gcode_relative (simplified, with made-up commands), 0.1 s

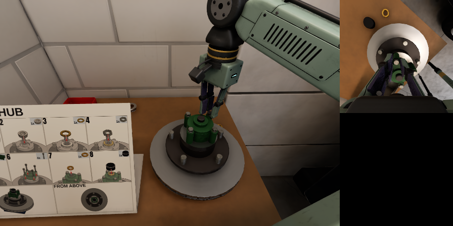R 596 -86 209, 0 0 -100, -77 -64 0, 18. Base. Camera 241 6 489, 76 5 -64, 7 -100 0

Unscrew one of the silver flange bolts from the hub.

G91 G1 X0.3 Y-0.1 Z0.0 A0.2 B0.2 C-10.9 S18.5
